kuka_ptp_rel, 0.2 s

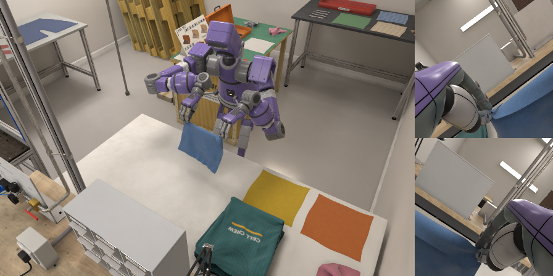R joints 113 31 -76 135 29 -115 89, 493 -62 1095, 45 -7 -89, 88 -14 46, 0, tips 15 43 123, 21 57 125, 4 55 125, -12 51 121. L joints 66 28 -11 132 35 -92 20, 529 143 1096, 44 -15 -88, -84 28 -47, 0, tips 15 -44 122, 21 -57 125, 4 -53 123, -13 -51 122. Torso joints 413. Base. Camera 1565 534 2067, -68 -31 -67, -40 92 -2

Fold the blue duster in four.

R: PTP_REL {A1 2.71, A2 -0.40, A3 -3.95, A4 2.42, A5 2.73, A6 0.73, A7 4.72}
L: PTP_REL {A1 -3.10, A2 1.77, A3 2.19, A4 3.09, A5 1.42, A6 -1.05, A7 0.45}
L: GRIP(0.1)
